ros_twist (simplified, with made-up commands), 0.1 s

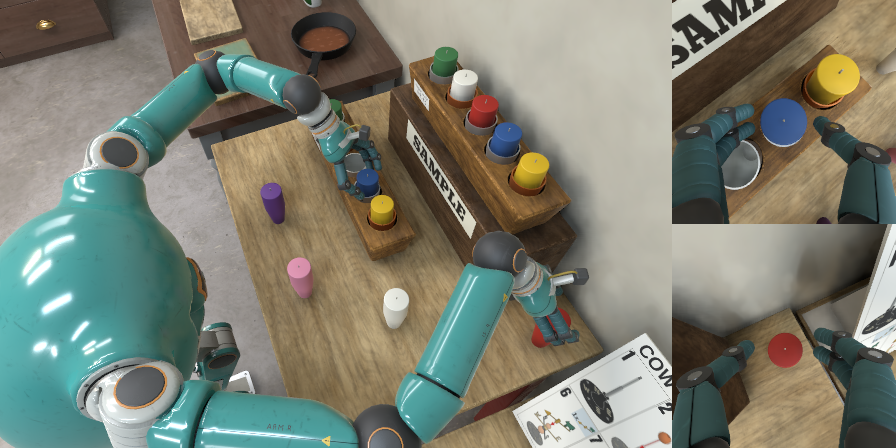R 754 -280 139, 57 -25 -79, -39 -92 1, 66, tips 0 -42 146, 12 41 146, -12 41 147. L 554 127 126, 40 -36 -84, -67 -74 0, 66, tips 0 42 146, 12 -41 146, -12 -41 147. Base. Camera 317 -478 934, 14 54 -83, 94 -34 -5

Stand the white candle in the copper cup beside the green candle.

right_twist: {linear: {x: 0.000, y: 0.000, z: 0.000}, angular: {x: 0.00, y: 0.00, z: 0.00}}
right_gripper: {position: 0.067}
right_thumb: {thumb_x: 0.000, thumb_y: 0.000, thumb_z: 0.000}
right_index: {index_x: 0.000, index_y: 0.000, index_z: 0.000}
right_middle: {middle_x: 0.000, middle_y: 0.000, middle_z: 0.000}
left_twist: {linear: {x: 0.001, y: -0.010, z: 0.061}, angular: {x: 0.00, y: 0.00, z: 0.00}}
left_gripper: {position: 0.066}
left_thumb: {thumb_x: 0.000, thumb_y: 0.000, thumb_z: 0.000}
left_index: {index_x: 0.000, index_y: 0.000, index_z: 0.000}
left_middle: {middle_x: 0.000, middle_y: 0.000, middle_z: 0.000}
cmd_vel: {linear: {x: 0.000, y: 0.000}, angular: {z: 0.00}}
